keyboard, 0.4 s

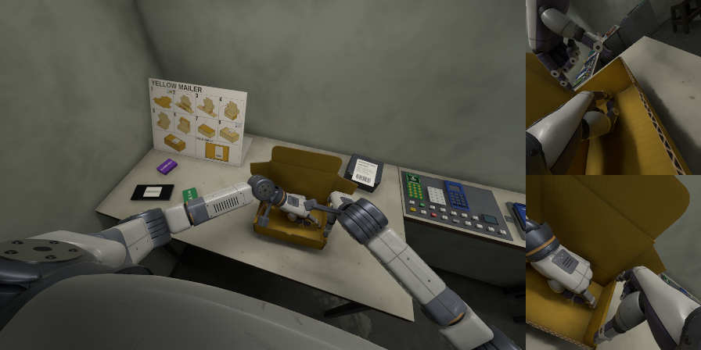R 202 575 287, -7 100 2, 29 0 96, 72, tips 15 -12 123, 15 106 124, 6 44 74, -10 40 66, -22 39 59. L 134 679 315, 22 98 -4, -96 22 15, 0, tips 32 -78 94, 30 -112 120, 5 -40 64, -10 -38 59, -22 -37 54. Head 18 52. Camera 1533, 0 79 62, 100 0 0

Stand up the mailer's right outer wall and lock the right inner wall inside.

R> d2 f11 s1 q2 l1 x1 L> index -1 1 0
